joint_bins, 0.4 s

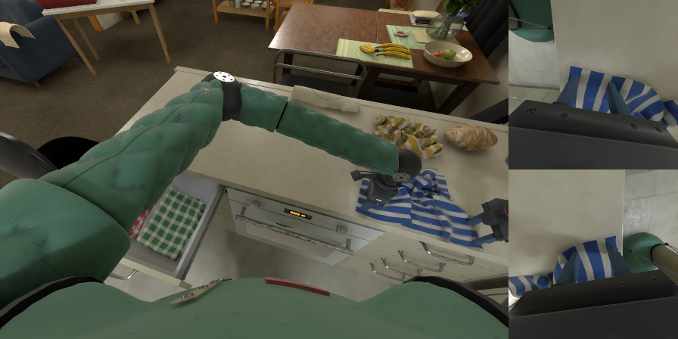R joints 65 109 -103 121 -103 55 -62, 338 -700 931, -1 0 -100, -97 23 1, 50. L joints 77 -13 -106 93 76 -78 -6, 448 -390 931, 0 0 -100, 90 -43 0, 50. Torso joints 830. Base. Head 0 55. Camera 128 -7 1581, 57 0 -82, 0 -100 0

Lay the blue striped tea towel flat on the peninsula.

128 128 128 128 128 127 128 117 128 128 128 128 128 128 128 116 128 128 128 128 128 128
